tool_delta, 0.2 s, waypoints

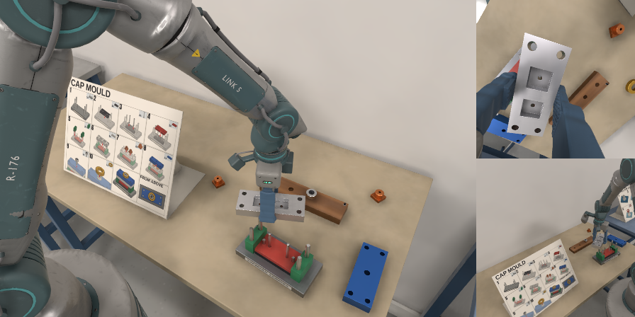R 39 609 518, 1 99 11, 17 -11 98, 58. Base. Camera 758, -4 69 72, 100 6 0

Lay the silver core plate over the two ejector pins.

R486478492500497519490 B500500500
